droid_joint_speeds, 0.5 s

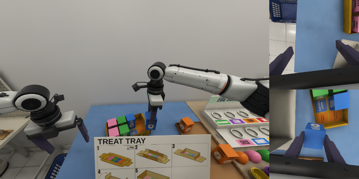R joints 94 24 -89 88 94 -93 -25, 486 -87 993, -1 -1 -100, 100 0 -1, 54. L joints 110 68 -111 126 94 -84 76, 362 286 963, 0 0 -100, 34 -94 0, 128. Torso joints 389. Base. Camera 159 0 1379, 84 0 -54, 0 -100 0

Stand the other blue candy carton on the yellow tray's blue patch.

[-0.01, -0.56, 0.00, -0.53, -0.02, 0.01, -0.62, 0.63, 0.00, -0.01, 0.00, 0.00, 0.00, 0.00, 0.01, 0.00, 0.002, 0.000, 0.000, 0.000]
